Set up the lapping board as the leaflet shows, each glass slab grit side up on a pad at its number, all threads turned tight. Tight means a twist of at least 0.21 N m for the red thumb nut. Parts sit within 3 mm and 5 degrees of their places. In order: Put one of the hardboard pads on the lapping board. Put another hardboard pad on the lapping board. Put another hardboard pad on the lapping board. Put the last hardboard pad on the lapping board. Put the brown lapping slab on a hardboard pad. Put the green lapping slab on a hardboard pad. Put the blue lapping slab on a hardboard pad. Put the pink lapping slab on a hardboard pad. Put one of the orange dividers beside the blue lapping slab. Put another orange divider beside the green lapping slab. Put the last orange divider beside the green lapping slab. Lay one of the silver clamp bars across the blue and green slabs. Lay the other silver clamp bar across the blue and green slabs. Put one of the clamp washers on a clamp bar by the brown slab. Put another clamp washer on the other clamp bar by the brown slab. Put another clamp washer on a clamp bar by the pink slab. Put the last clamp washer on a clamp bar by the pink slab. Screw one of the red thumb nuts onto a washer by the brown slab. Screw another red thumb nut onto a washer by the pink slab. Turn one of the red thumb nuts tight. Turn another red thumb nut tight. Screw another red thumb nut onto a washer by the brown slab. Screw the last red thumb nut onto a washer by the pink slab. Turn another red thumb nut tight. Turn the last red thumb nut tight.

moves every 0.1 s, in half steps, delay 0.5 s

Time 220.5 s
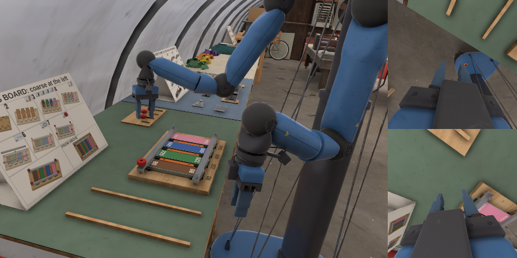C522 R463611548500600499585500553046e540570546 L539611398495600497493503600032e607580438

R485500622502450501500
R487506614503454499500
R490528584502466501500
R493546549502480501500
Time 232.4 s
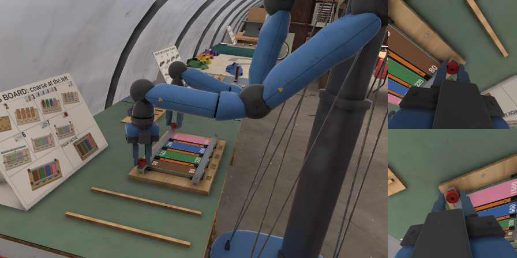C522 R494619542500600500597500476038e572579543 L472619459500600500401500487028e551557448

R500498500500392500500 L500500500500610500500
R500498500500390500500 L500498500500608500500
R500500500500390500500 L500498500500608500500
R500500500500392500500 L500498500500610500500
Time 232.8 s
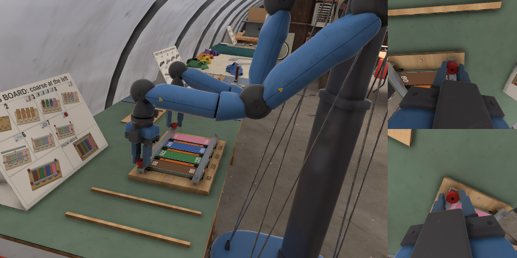C522 R494619542500600500584500555038e572579543 L473619459500600500423500564028e552557448

R502500501500392500500 L500498500500610500500
R503500499500392500500 L499498502500608500500
R501500498500392500500 L499498502500608500500
R500498500500390500500 L499498502500610500500
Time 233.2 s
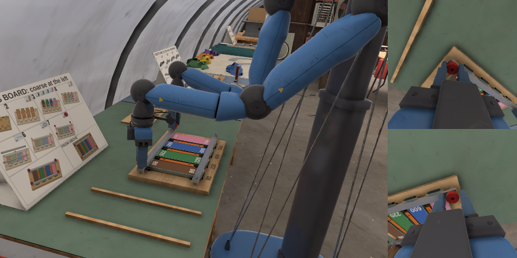C522 R494619542500600500516500599038e572579543 L473619459500600500496500600028e552557448

R499498502500390500500 L500498500500610500500
R499500502500392500500 L500498500500608500500
R500500500500392500500 L500498500500608500500
R502500501500390500500 L500498500500610500500
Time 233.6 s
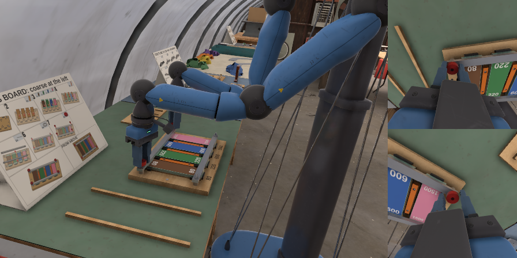C522 R494619542500600500438500579038e572579543 L473619459500600500571500571028e552557448

R502500501500390500500 L499498502500610500500
R500500500500392500500 L499498502500610500500
R500498500500392500500 L500498500500610500500
R500498500500392500500 L500498500500608500500
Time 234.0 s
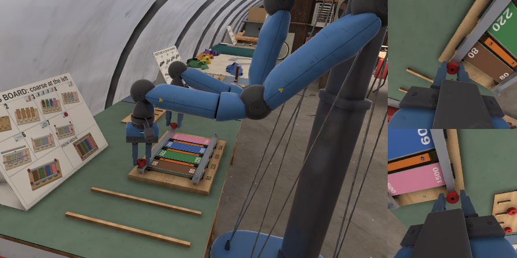C522 R494619542500600500400500508038e571579544 L472619459500600500600500496028e552557448

R500500500499398502500 L500498500500600500500
R500500500499436502500 L500498500499564502500
R502500501500478500500
L500498500500504500500
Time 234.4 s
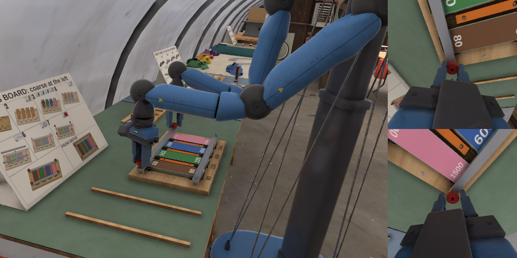C522 R494619542501600500427500432038e571579544 L472619459500600500564500423028e552557448

R500500500500500500492 L500498500500500500510
hold
hold
hold
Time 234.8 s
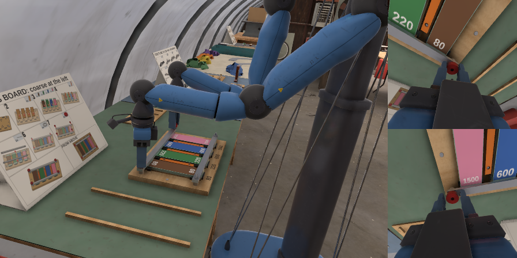C522 R494619542500600500478500403038e571579544 L472619459500600500510500401028e552557448

R500500500500500500492
L502500501
R501500498500500500492
hold
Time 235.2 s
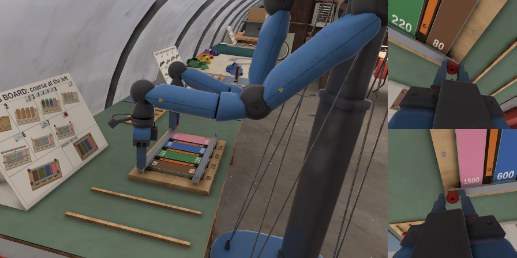C522 R494619542500600500478500402038e571579544 L472619459500600500510500401035e552557448

hold
R500500500500546500500 L500500500500454500500
R500500500500592500500 L501500498500408500500
R500498500500608500500 L501498498500394500500
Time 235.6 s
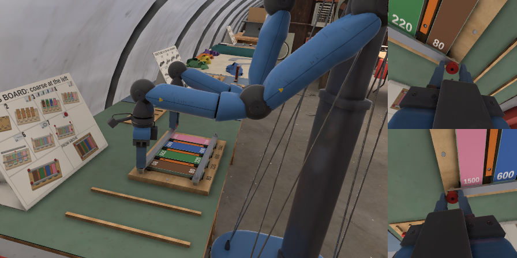C522 R494619542500600500478500402029e571579544 L472619459500600500510500401038e552557448

R501498498500610500500 L500498500500392500500
R501498498500610500500 L500500500500390500500
R501498498500608500500 L500500500500392500500
R501498498500608500500 L501500498500392500500
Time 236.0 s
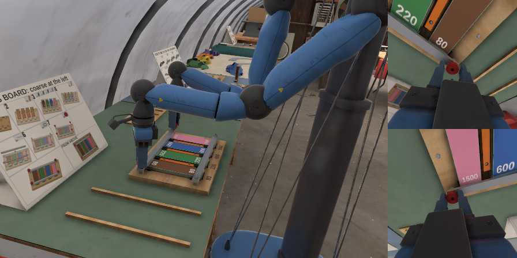C522 R494619542500600500447500415029e571579544 L472619459500600500543500410038e552557448

R501498498500608500500 L500498500500390500500
R501498498500610500500 L500498500500390500500
R501498498500610500500 L500498500500392500500
R501498498500608500500 L503500499500392500500
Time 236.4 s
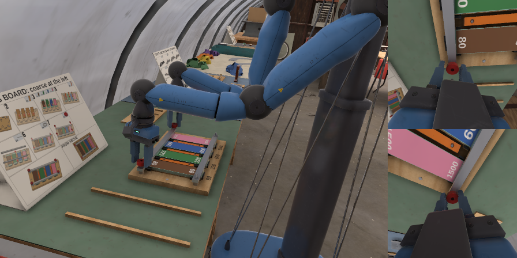C522 R494619542500600500402500482029e572579544 L472619459500600500596500470038e552557448

R501498498500610500500 L503500499502390501500
R500498500500610500500 L501500498502392501500
R500498500500608500500 L501500498500392500500
R500498500500608500500 L500498500500390500500
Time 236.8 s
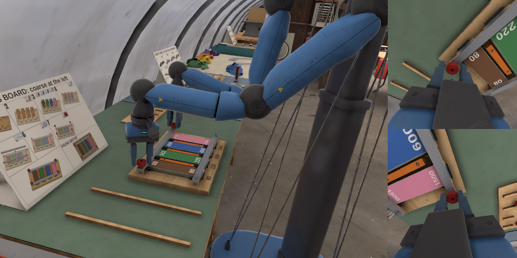C522 R494619542500600500420500561029e572579544 L472619459500600499586500550038e552557448

R501498498500610500500 L500498500500390500500
R501498498500610500500 L500500500500392500500
R501498498500610500500 L500500500500392500500
R500498500500608500500 L500498500502392501500
